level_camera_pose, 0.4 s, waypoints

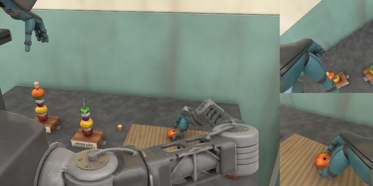R 137 654 941, -50 87 2, 3 -1 100, 27, tips 15 17 124, 15 75 125, 6 43 71, -10 40 63. L -371 267 946, 0 100 0, -21 0 -98, 96, tips 15 12 123, 21 -106 124, 4 -106 125, -13 -107 122. Base. Camera 681, -1 44 90, 100 1 0
R534663485450587502503499600027t500500500i500500500m500500500r500500500 L407567486500600500479500402096t500500500i500500500m500500500r500500500 B500500500

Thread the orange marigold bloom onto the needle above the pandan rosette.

R528651485450587502503499600012t501508499i501493499m500500496r500500497 B499500500
